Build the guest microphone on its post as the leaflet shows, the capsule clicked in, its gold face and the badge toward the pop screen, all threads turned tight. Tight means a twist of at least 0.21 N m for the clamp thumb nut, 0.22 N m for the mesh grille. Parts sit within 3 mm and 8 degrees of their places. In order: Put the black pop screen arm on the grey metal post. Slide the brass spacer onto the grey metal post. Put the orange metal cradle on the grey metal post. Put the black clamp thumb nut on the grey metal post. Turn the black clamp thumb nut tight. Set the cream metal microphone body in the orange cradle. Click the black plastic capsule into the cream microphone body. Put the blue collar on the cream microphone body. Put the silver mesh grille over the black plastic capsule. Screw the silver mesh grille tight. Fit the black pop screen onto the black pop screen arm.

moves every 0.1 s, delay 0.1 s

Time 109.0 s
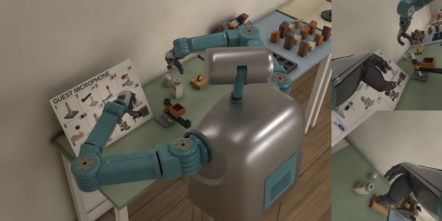C543 R511798643529594518446501584060t515509624i524585625m506584625e584745620 L464790567526589537510536407037t515480625i524427625m506427625e436757456

R502526508503500496500
R500517501
R500510500501500500500
hold
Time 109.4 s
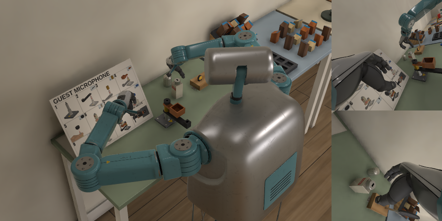C543 R513808649535591521446501584060t515509624i524585625m506584625e582750620 L464790567526589537511536407037t515480625i524427625m506427625e436757456

hold
hold
R500500500
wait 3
R498510500
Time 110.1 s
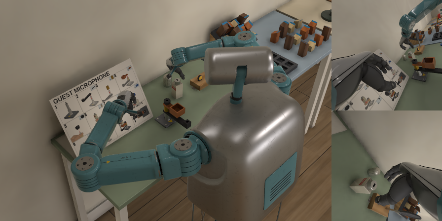C543 R513810649535591522446500584060t515509624i524585625m506584625e582751620 L464790567526589537510536407037t515480625i524427625m506427625e436757456

R497520499500499500500e496507499
R497524499e497508499
R498524500e496510498
R500524500
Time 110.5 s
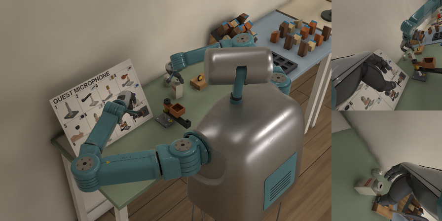C543 R512817648535591522446500584060t515509624i524585625m506584625e580753619 L464790567526589537511536407037t515480625i524427625m506427625e436757456

R500523500
R500521500
R500517500
R500509500
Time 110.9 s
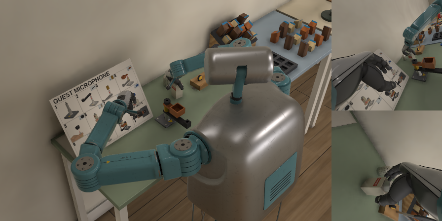C543 R512827649535591522446500584060t515509624i524585625m506584625e579758618 L464790567526589537511536407037t515480625i524427625m506427625e436757456

hold
R500500500
Rt500503500i500497500m500497500
Rt500509500i500491500m500491500
Rt500512500i500488500m500488500
Rt500511500i500488500m500488500
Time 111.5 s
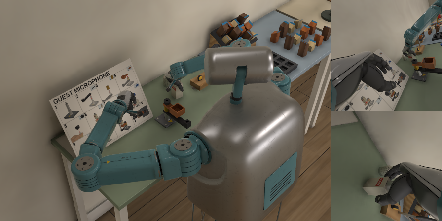C543 R512828648535591522446500584055t515511624i524582625m506581626e578760618 L464790567526589537510536407037t515480625i524427625m506427625e436757456

Rt500510500i500495500m500495500
Rt500503500i500496500m500499500
Rt500506498m500495498
Rt501516496i499491498m500490496
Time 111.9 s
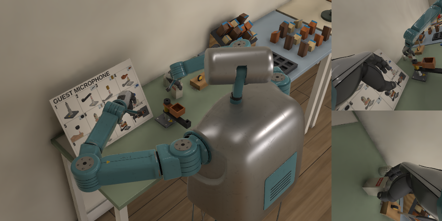C543 R512828648535591522446500584037t515521625i524573625m506573626e578760618 L464790567526589537510536407037t515480625i524427625m506427625e436757456

Rt502524493i498487497m500486495
hold
Rt502525493i499487497m499486496
Ri499487497
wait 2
R500491499500497501500
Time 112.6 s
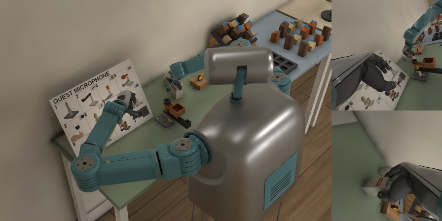C543 R512828648535591522446500584034t515522624i524571625m506571625e578760618 L464790567526589537510536407037t515480625i524427625m506427625e436757456

R500481499499494501500
R500473498500488500500
R500471495500483500500e519481506
R501470491500481500500e522480506
